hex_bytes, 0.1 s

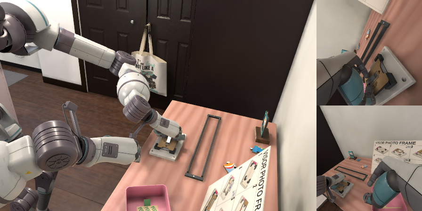R -73 533 577, 6 74 67, 100 1 -10, 10, tips 21 36 153, 23 79 155, 9 54 92. L 89 748 915, 18 82 54, -96 3 26, 12, tips 24 -35 134, 26 -81 135, 9 -54 92. Base. Camera 776, 2 54 84, 100 -4 0

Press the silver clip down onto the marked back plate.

800800800800800800EA38008008008008008008008008007F17FF7EB800800800E54800800800800800800800800800800800800
